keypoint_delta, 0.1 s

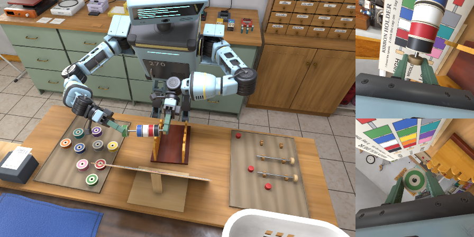R -233 749 634, 86 29 -42, 0 82 57, 49. L -52 748 636, -17 40 -90, -1 91 41, 30. Base. Camera 955, 0 73 68, 100 0 0

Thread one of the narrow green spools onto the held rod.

R500500500500508506500492495 L480500500500473488500527512 B500500500
